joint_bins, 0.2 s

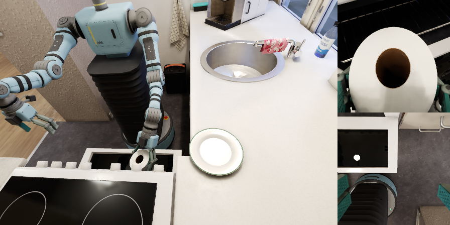R joints 70 0 45 0 -115 0, 553 -212 916, 0 0 -100, 0 -100 0, 120. L joints 35 8 58 29 -55 -34, 613 209 740, 63 -28 -72, -40 -92 0, 81. Torso joints 278. Camera 914 443 1419, -66 -15 -73, -9 99 -12

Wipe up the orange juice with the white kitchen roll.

128 128 128 128 128 128 255 128 122 128 123 127 127 159 128
